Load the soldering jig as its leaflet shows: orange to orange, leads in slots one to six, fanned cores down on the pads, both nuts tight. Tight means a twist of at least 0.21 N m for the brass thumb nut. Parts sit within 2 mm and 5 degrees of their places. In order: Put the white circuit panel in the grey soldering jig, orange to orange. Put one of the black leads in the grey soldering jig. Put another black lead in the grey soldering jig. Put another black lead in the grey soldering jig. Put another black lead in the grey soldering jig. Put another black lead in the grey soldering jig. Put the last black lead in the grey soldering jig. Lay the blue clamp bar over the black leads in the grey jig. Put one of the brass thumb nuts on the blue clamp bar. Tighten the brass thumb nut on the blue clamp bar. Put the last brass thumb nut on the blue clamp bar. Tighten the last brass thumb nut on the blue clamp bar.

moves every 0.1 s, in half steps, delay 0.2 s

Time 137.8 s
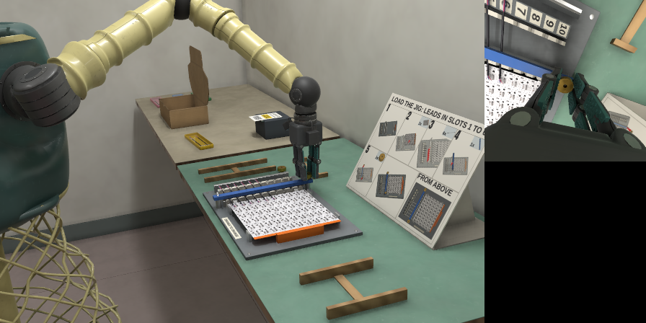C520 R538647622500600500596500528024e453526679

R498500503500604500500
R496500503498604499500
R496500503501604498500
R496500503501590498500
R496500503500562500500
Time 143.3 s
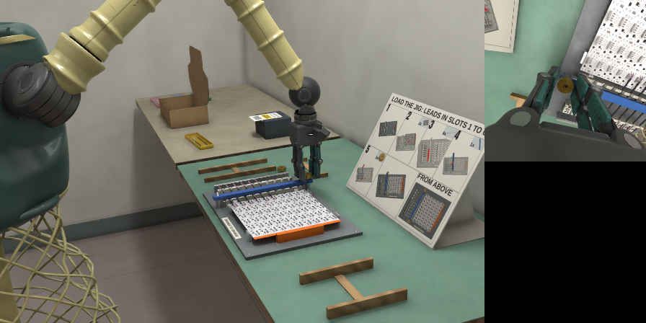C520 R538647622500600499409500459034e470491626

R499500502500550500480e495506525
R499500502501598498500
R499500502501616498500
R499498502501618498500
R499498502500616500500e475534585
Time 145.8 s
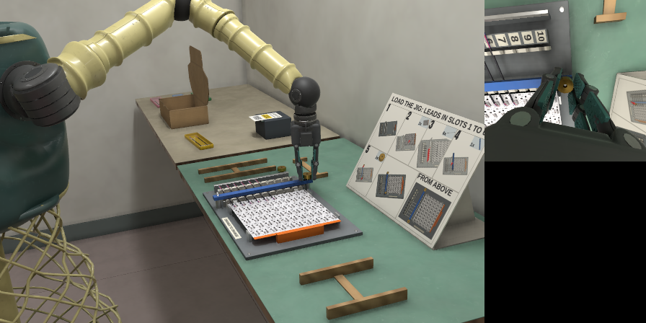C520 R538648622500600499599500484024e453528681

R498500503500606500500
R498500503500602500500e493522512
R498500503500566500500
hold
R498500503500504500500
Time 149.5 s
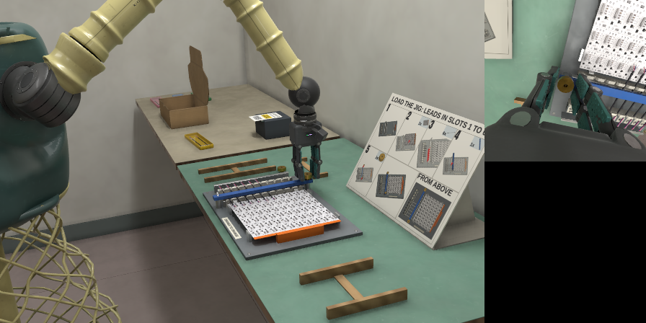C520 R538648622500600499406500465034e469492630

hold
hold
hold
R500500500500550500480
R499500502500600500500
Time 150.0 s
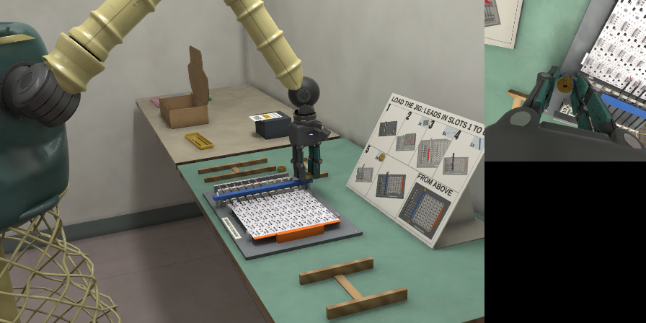C520 R538648622500600499410500456034e469491627

R498500503500618500500e478528580
R499500502501618498500
R499500502501618498500
R499500502498618499500e475542585
R499500502498618499500
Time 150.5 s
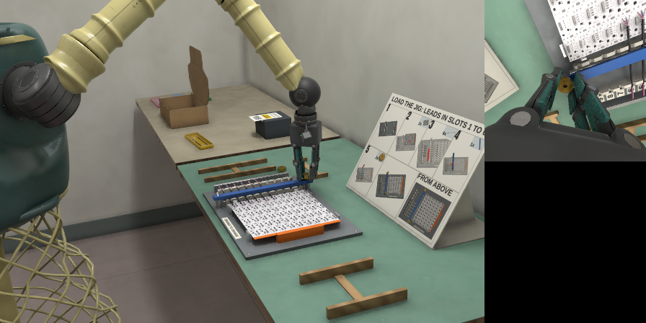C520 R538648622499600500411499545024e465496642

R499500502498618499500
R499500502498616499500e476552571
R498500503498612499500
R498500503498612499500
R498500503498612499500e481548554
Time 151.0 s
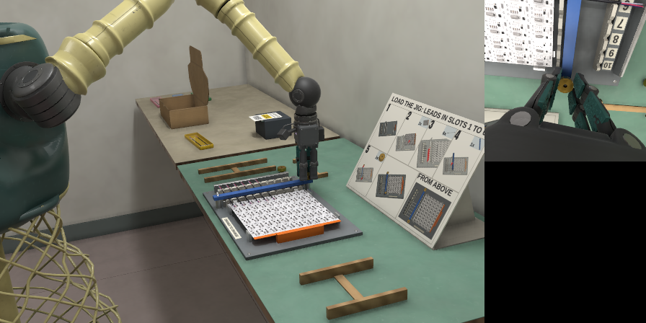C520 R538648622499600500499500600024e459508662

R498500503498612499500
R498500503498608499500
R498500503497608501500
R498500503497608501500e487540532
R498500503500608500500
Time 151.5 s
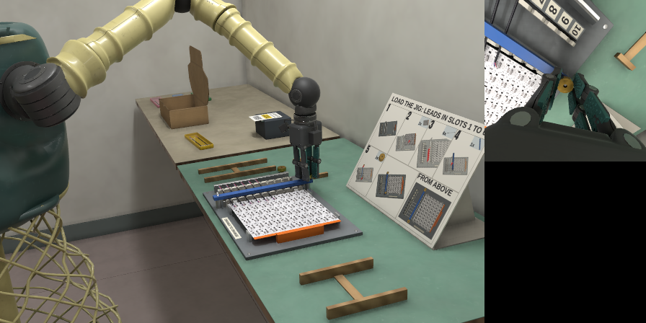C520 R538648622500600500585500552024e455521675

R498500503500606500500
R498500503500606500500
R497500505500606500500
R497500505500600500500
R497500505500576500500
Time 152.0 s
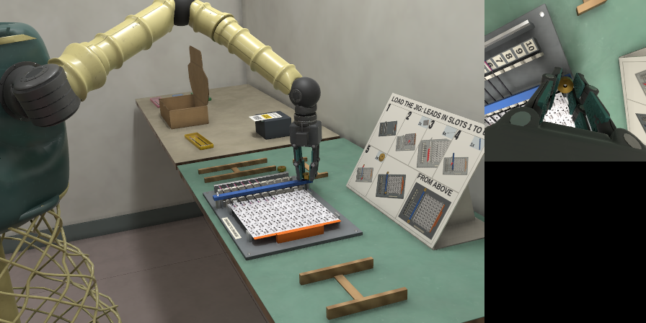C520 R538648622500600500590500456024e452531682

R498500503500550500500
R498500503500538500500
R498500503498534499500
R497500505498534499500
R497500505500534500500
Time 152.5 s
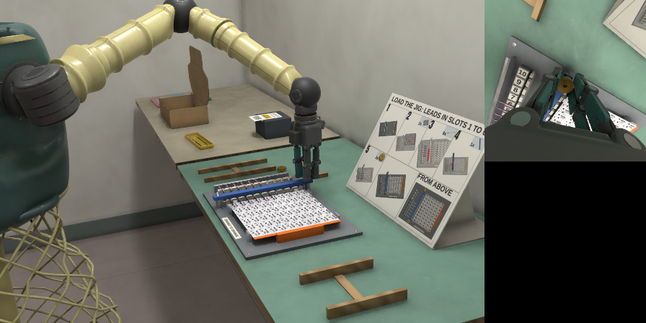C520 R538648622499600500550500414024e451537685

R497500505500530500500
R497500505500518500500
hold
hold
R499498502500500500500
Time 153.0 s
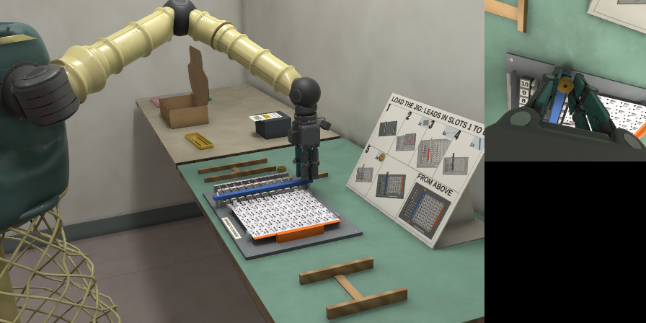C520 R538648622499600499528499404024e450539687

hold
hold
hold
R500498500500500500500
hold
hold
hold
R500500500500500500500
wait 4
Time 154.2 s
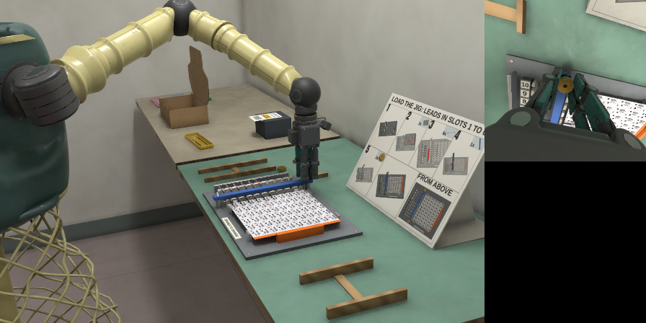C520 R538648622499600499526499403024e451539687

R499500502500460500514e509452475
R499500502500424500510
R496500503502410501500e510452474
R496500503500402500500
R499498502500396500500
R499498497500392500500
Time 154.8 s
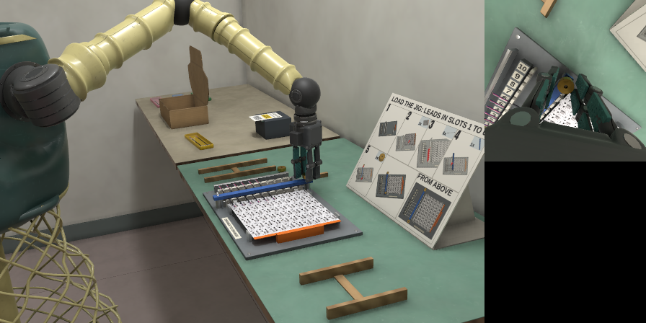C520 R538648622499600499571500430034e452531682

R501498498500392500500e511456467
R500498500500392500500
R498498499499394502500
R498498499499392502500e515458460
R499498502500388500500
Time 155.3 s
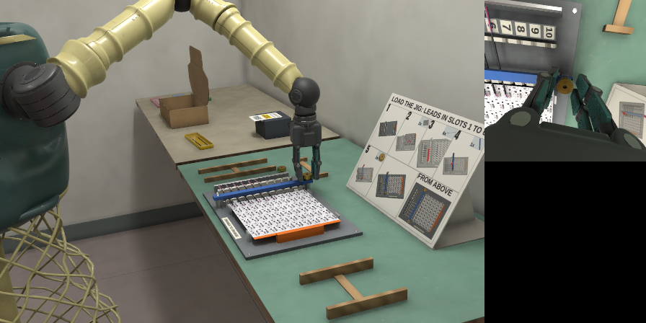C520 R538648622500600499597500522034e455520675

R500498500502394501500
R498498499500404500500e516460452
R500498500500410500500e511470465
R500498500499402502500
R499500502499390502500
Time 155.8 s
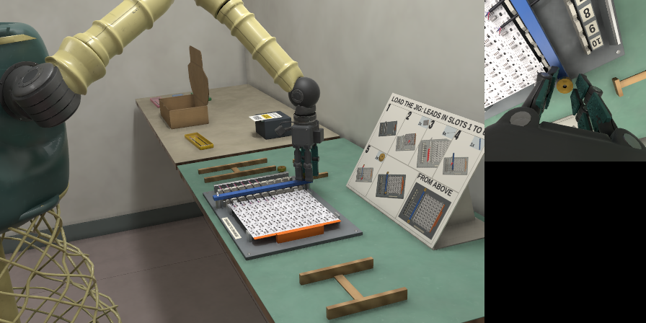C520 R538648622500600499537500593034e459509663

R498500499500384500500e522454428
R499498497502382501500
R500496500502382501500e524458417
R499498502500382500500e524464417
R499498502499382502500
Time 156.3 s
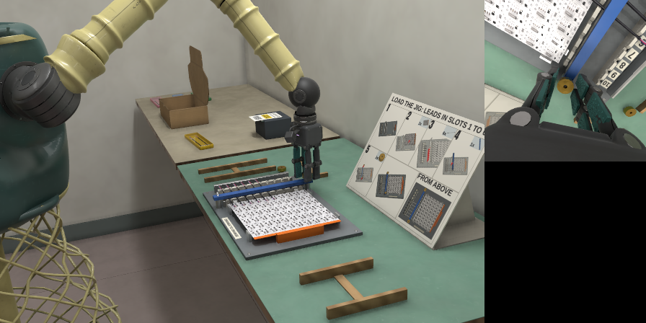C520 R538648622500600500438500578034e464499648

R498498499499382502500e524474417
R500500500500388500500
R500498500502396501500
R500498500500420500500e510492457
R498498499500462500500
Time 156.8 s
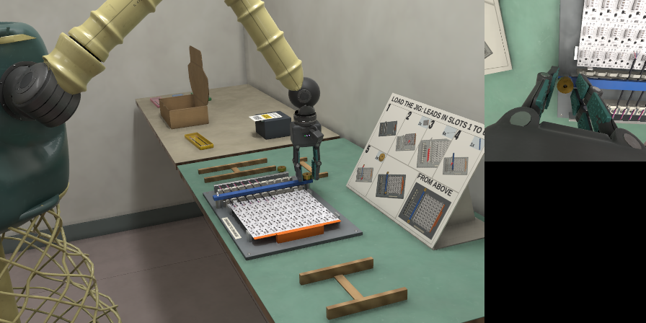C520 R538648622500600499402500482034e470491626

hold
R499498502500500500500
hold
R499500502500526500480
R497500501500572500500
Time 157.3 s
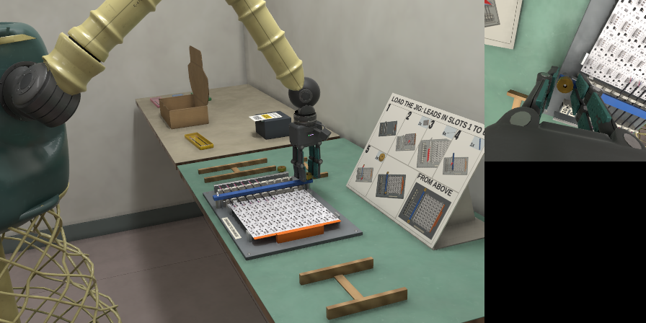C520 R538648622500600500410500456034e471490620

R497498501500604500500
R499498502500614500500
R499498502498616499500e476528583
R499498502498616499500
R499498502498616499500
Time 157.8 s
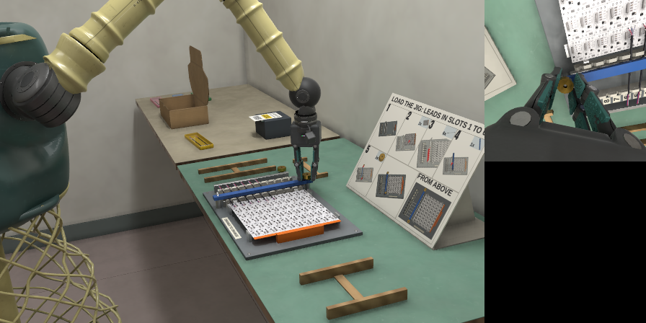C520 R538648622499600500410500543025e467495638

R499498502498614499500
R499498502498614499500e477546579
R499498502498616499500
R499498502498614499500e477550570
R499498502498614499500
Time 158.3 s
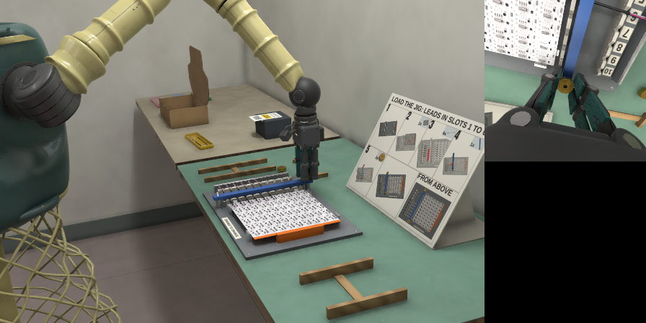C520 R538648622499600500485500599025e462503655

R499500502498614499500e480550560
R499500502498614499500
R499500502497610501500
R498500503497608501500e485546540
R498500503498608499500
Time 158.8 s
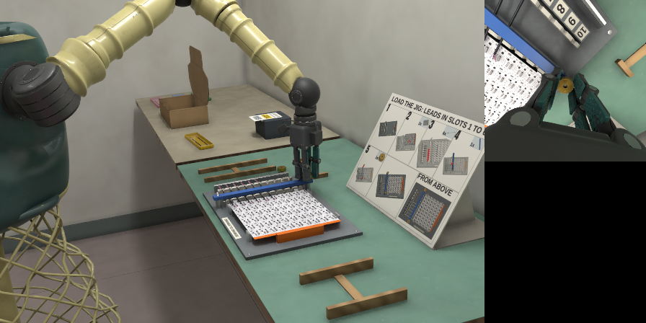C520 R538648622500600500585500552024e456519674

R498500503498608499500
R498500503500606500500
R498500503500604500500
R498500503500604500500
R498500503500606500500
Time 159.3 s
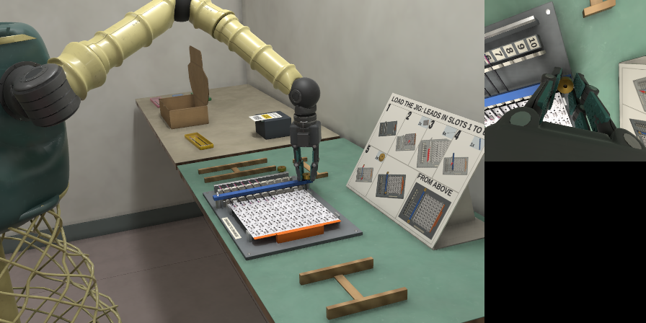C520 R538648622500600500594500466024e453528680

R498500503500604500500e495524513
R498500503500574500500
R496500503500532500500
hold
hold
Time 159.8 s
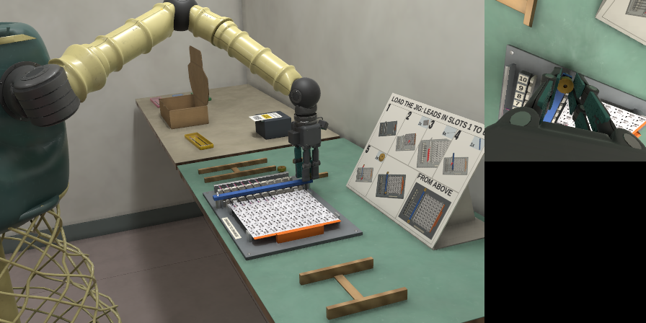C520 R538648622500600500539500408024e451535685

R499498502500500500500
hold
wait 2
R498500503500456500515
R498500503500414500510
R498500503500398500500
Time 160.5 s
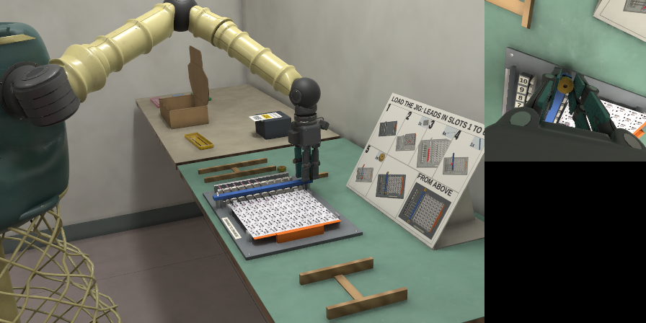C520 R538648622500600500540500408024e451535685

R498498499500398500500
R498498499500398500500
R498498499499396502500e509464475
R498500499499396502500
R501498498500398500500
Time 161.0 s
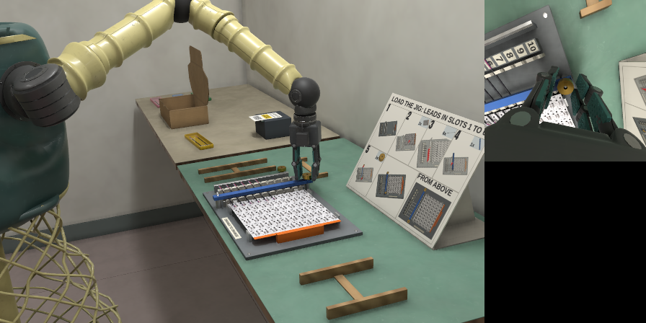C520 R538648622499600500599500489035e453527680

R500498500500398500500
R498498499500402500500
R498498499500434500500
hold
hold
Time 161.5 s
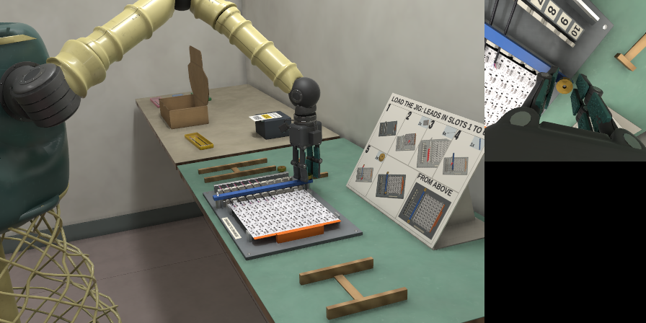C520 R538648622500600499576501565035e455519674

hold
R500500500500546500479e496512511
R500500500500590500500
R499500502500608500500
R498500503499608497500
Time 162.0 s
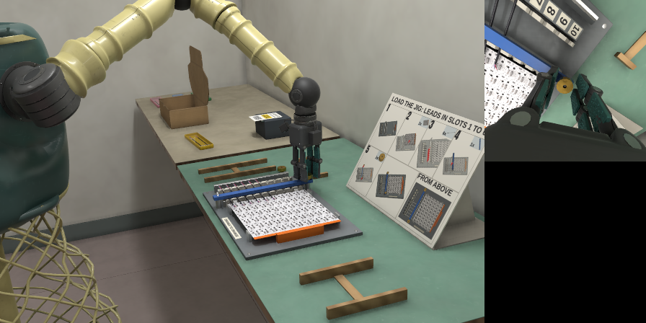C520 R538648622500600499587501550030e456519673

R499500502499608497500
R499500502500604500500e493532521
R496500503500602500500
R496500503500604500500
R496500503500604500500
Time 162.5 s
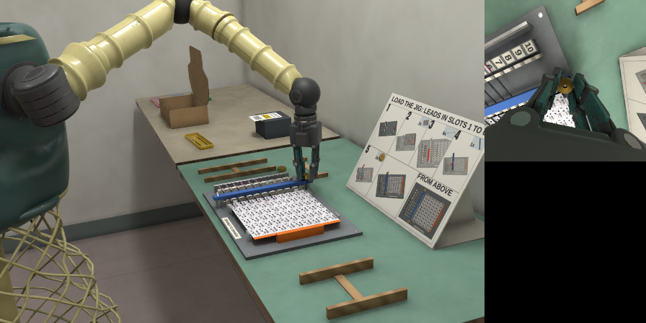C520 R538648622500600499589500455024e453529681

R496500503500604500500
R496500503500604500500
R495500504500604500500
R495500504500598500500
R497498501500500500500
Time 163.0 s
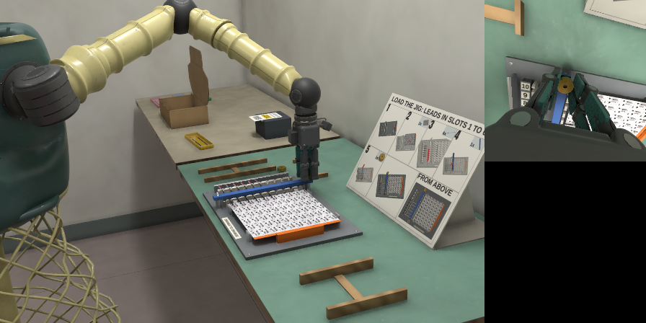C520 R538648622500600499513500401024e451538686

hold
hold
R499498502
hold
hold
R499498502500516500500
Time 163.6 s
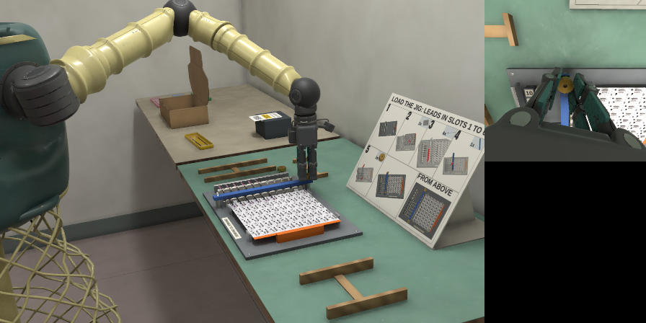C520 R538648622500600499502499400024e450539687

R499498502500544500500
R499498502500564500500
R499498502500570500500
R499498502501554498500
R499498502501528498500
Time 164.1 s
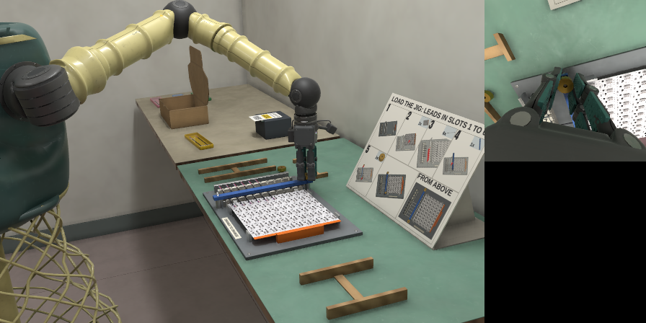C520 R538648622500600499470499405024e450541688

R499498502500510500500
hold
R500500500500500500500
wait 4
R499500502500500500515
R499498502500500500512
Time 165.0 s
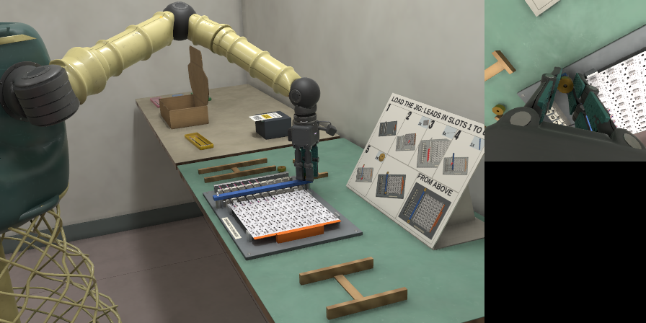C520 R538648622500600499455499411024e450542688

hold
hold
hold
R500494500500502500500
R500482500500504500504
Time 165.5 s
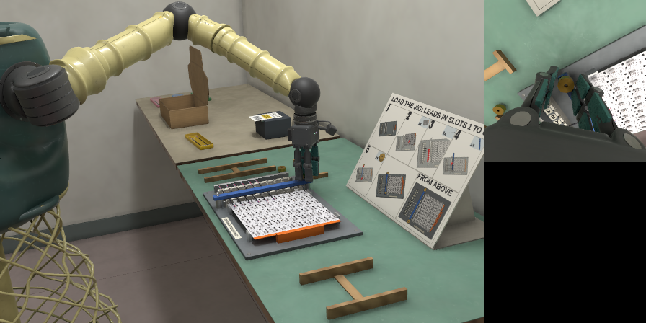C520 R538648622500600499455499411037e449542688

R500470500
R497468505500490500500
R493480517500468500500
R488490530500442500500
R484492544500420500500
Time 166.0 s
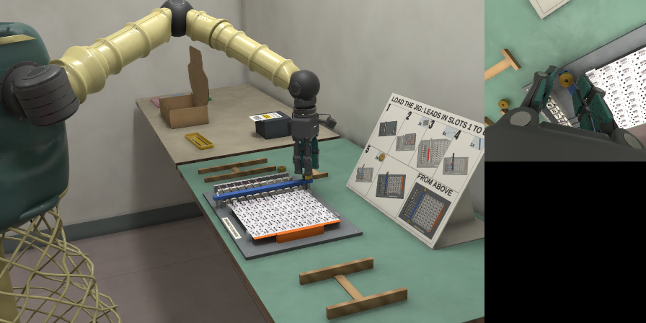C520 R538642623500600500463500407041e447539689

R482490552500406500503
R480488553500402500500
R479490554500400500500
R480492555500398500500
R480494555500398500500
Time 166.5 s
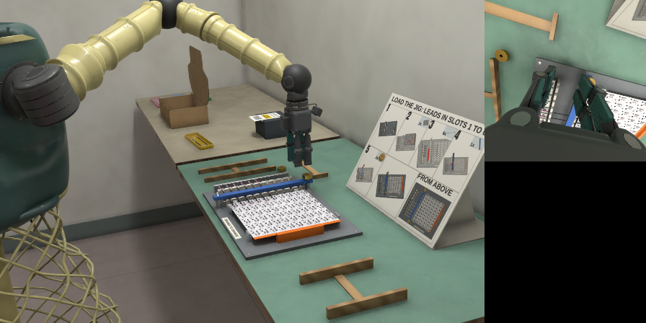C520 R533640635500600500537500407044e440533691

R481494554500400500500
R480498553499400502504e475468500
R480500555500398500500e476468498
R480502555500398500500e480460491
R480504553500400500497e503418458
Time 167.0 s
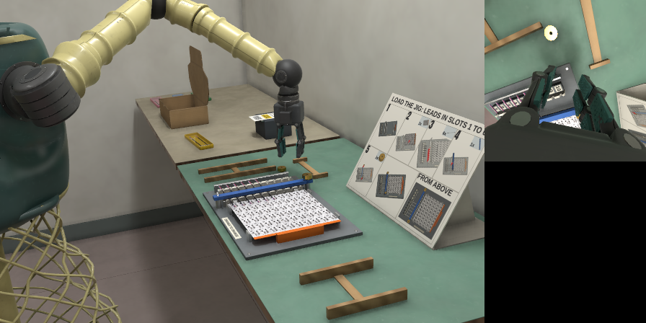C520 R528639650500600500597500476047e432526693

R480504553500400500500e527388423
R481504554502398501500e524410433
R481510554500404500500e513454461
R483520548500416500500
R488528534500436500500
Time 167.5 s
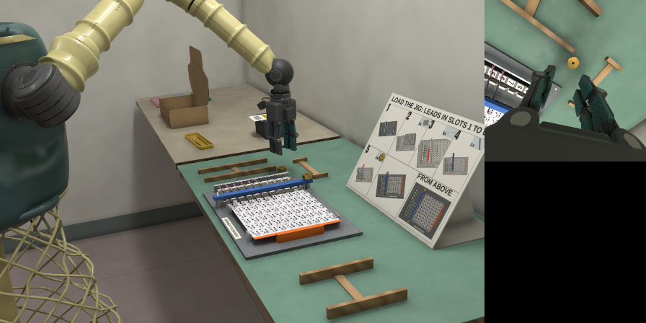C520 R523641664500600500576500565045e433506682

R494534515502464501500
R498532503502486501500
R500518500
R500504500500500500500
hold
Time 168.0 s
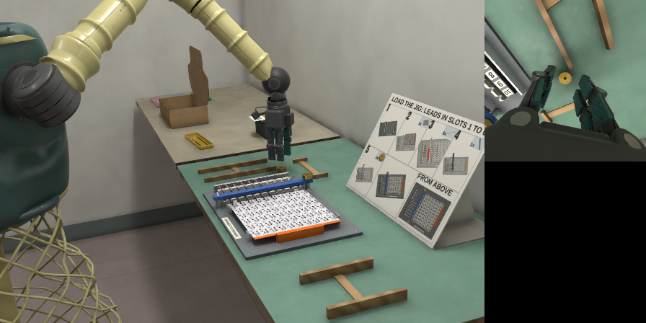C520 R521649670500600500544500590045e436505679

hold
hold
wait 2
R501516498500502500496
R504532497498502499493
R505538498
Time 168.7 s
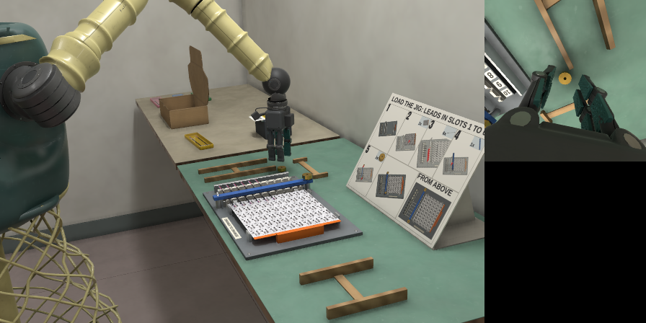C520 R521649670500600500544500590044e437506679

R504532500e520516497
R501528498
R498522499501502498500
R500512500
R500502500500500500503
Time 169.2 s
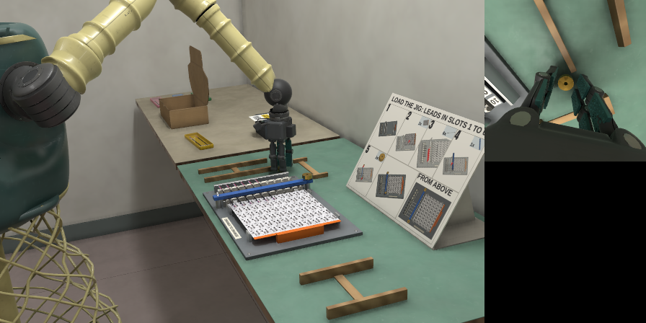C520 R522658670500600499545500589038e441511679

hold
R500500500500500500495
hold
hold
R498498499
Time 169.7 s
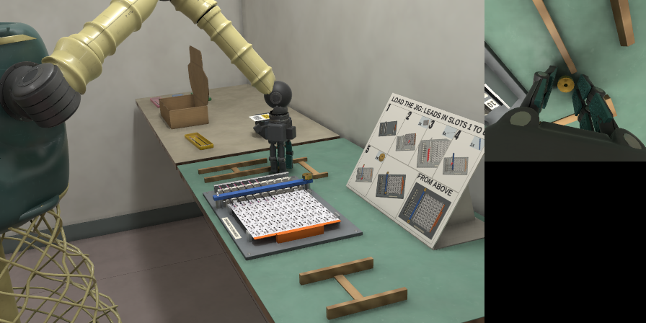C520 R522659670500600500545500589035e442512680

R498498499500500500481
hold
hold
hold
hold
